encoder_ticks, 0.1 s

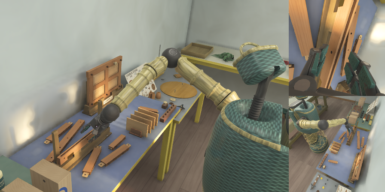R joints 115 11 61 101 71 63 8, 809 126 138, 60 -1 -80, 80 -1 60, 52. Torso joints 529. Base. Camera 88 1049 995, 36 -81 -46, -89 -45 8
3360,2176,2741,3192,2861,2762,2134,52,529,0,0,2048

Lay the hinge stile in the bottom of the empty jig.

3346,2183,2771,3131,3006,2772,2006,44,529,0,0,2048
